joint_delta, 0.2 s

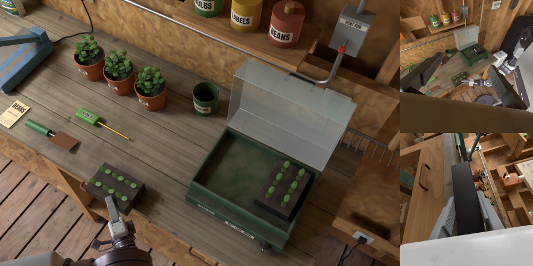R joints -8 14 -44 73 40 24 114, 464 -127 26, 99 16 -1, 1 0 100, 45. L joints 86 59 -24 139 -59 28 -71, 354 80 628, 20 -90 -38, -96 -11 -25, 104. Torso joints 933. Camera -82 -305 1237, 51 -11 -85, -24 -97 -1

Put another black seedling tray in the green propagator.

R489520494563501467478486 L500501501501501500501500
